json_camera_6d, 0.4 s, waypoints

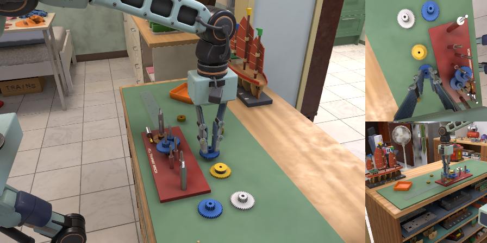R 66 53 720, 2 86 50, -97 15 -22, 16. Base. Camera 465, -2 -86 -51
{"arm": {"position": [0.066, 0.053, 0.720], "rotation": [0.261, 0.483, -0.836, -0.965, 0.147, -0.217], "gripper": 0.016}, "base": [0.000, 0.000, 0.000]}

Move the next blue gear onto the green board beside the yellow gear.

{"arm": {"position": [0.066, 0.062, 0.725], "rotation": [0.261, 0.482, -0.836, -0.965, 0.151, -0.214], "gripper": 0.008}, "base": [0.000, 0.000, 0.000]}
